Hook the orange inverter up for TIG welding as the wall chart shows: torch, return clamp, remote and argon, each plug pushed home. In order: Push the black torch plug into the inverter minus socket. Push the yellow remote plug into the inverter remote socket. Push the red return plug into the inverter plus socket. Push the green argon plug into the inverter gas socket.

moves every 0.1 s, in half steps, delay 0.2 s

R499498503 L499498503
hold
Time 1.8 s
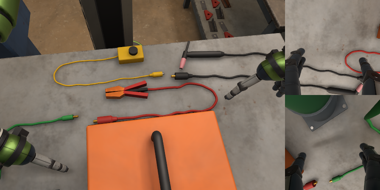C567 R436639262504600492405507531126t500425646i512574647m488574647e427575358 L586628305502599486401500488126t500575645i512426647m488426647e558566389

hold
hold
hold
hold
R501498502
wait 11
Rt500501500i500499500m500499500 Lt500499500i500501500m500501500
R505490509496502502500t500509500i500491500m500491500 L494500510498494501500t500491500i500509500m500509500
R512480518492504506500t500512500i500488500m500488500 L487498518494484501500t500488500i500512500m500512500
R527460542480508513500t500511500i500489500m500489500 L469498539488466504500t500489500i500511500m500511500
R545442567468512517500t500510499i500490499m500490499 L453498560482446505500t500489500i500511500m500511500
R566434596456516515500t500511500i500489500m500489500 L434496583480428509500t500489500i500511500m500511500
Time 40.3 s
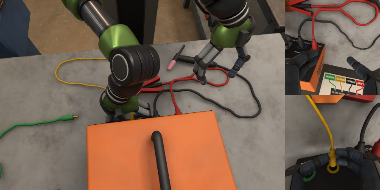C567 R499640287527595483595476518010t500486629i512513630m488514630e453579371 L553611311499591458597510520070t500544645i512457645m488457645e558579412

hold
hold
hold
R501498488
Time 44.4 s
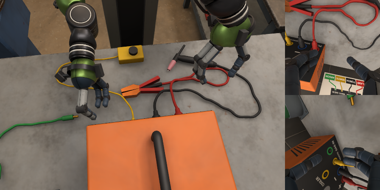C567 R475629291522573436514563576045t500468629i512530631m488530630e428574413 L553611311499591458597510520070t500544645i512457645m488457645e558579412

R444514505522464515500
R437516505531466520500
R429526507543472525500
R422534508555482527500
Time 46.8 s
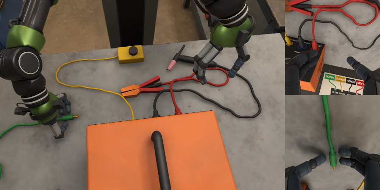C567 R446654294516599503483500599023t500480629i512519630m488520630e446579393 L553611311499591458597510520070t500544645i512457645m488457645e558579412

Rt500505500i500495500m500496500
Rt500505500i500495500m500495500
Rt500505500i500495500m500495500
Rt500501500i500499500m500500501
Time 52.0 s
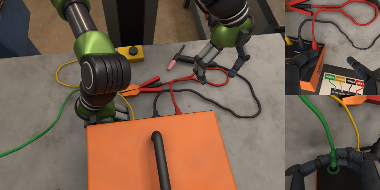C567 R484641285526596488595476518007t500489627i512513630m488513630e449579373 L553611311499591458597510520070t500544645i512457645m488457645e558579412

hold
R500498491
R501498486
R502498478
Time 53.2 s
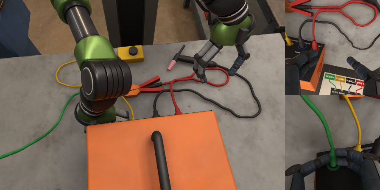C567 R485641282526596488595476518008t500489628i512513630m488513630e451579369 L553611312499590457597510520070t500544645i512457645m488457645e558579412

R499498507
R499498507
R499498507
hold
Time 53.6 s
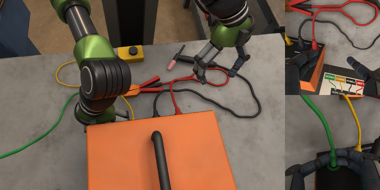C567 R485641282526596487595476518007t500489627i512513630m488514630e450579371 L553611311499591458597510520070t500544645i512457645m488457645e558579412

hold
R500498504t500512492i500489494m500489494
R501498502t500504497i500496498m500496498
R499496503t500499500i500501500m500501500
R497492504t500498500i500502500m500502500
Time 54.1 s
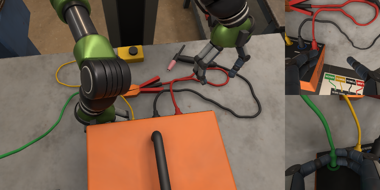C567 R485640282526596487595476518008t500489627i512513631m488514630e450579371 L553611311499591458597510520070t500544645i512457645m488457645e558579412

R494482506t500497500i500503500m500504500
R491468509t500496500i500504500m500504500
R485448522491502505500t500487501i500512500m500512500
R478428535478506510500t500480506i500519504m500519505
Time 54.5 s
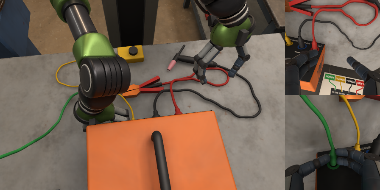C567 R484638283526596487595476518014t500485627i512516631m488517630e450579372 L553611311499591458597510520070t500544645i512457645m488457645e558579412

R473408555463510515500t500474516i500521512m500521513
R468396572455512517500i500514512
R467398582462508514500m500507508
R467408579475504509500t500496503i500505504m500504504
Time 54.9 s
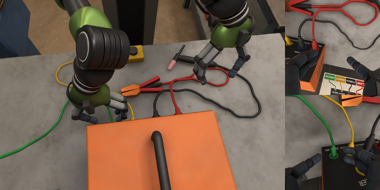C567 R480625290519594471597486517061t500460641i512538641m488539641e444580383 L553611311499591458597510520070t500544645i512457645m488457645e558579412

R474432562m500503502
R482454542
R490476524i500502501
hold
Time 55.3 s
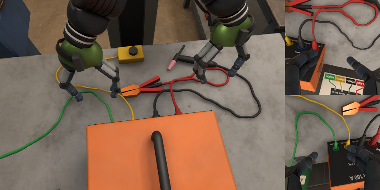C567 R475613300515591461598491517069t500456644i512542645m488543645e437579394 L553611311499591458597510520070t500544645i512457645m488457645e558579412

hold
hold
hold
hold
hold
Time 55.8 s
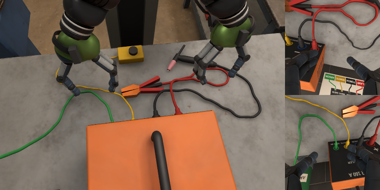C567 R475611301515591461598491517070t500456644i512543645m488543645e436579395 L553611311499591458597510520070t500544645i512457645m488457645e558579412

R500500504
hold
hold
R499498503
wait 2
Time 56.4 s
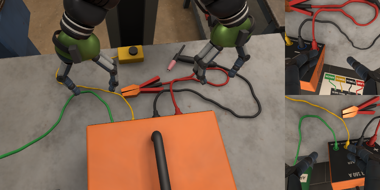C567 R475611302515591461598491517070t500456644i512543645m488543645e436579395 L553611311499591458597510520070t500544645i512457645m488457645e558579412

hold
hold
hold
hold
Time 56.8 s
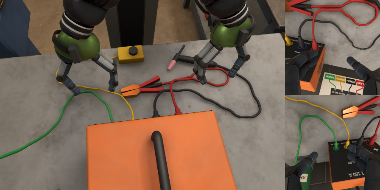C567 R475611302515591461598491517070t500456644i512543645m488543645e436579395 L553611311499591458597510520070t500544645i512457645m488457645e558579412

hold
hold
hold
hold
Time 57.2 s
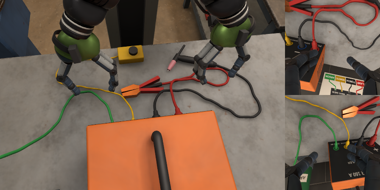C567 R475611302515591461598491517070t500456644i512543645m488543645e436579395 L553611311499591458597510520070t500544645i512457645m488457645e558579412

done
